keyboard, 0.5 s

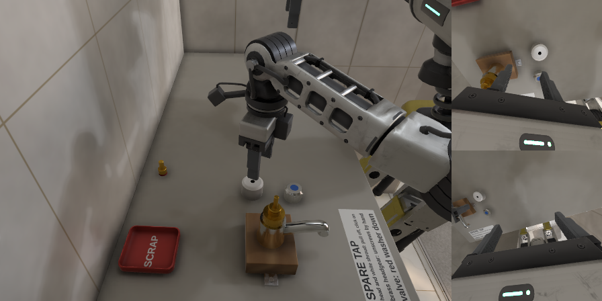R 146 203 712, 0 100 0, 12 0 99, 110. L 67 394 434, 0 100 0, 44 0 90, 58. Base. Camera 526, 0 64 76, 100 0 0

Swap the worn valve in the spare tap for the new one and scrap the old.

L> d13 r29 s80 q5
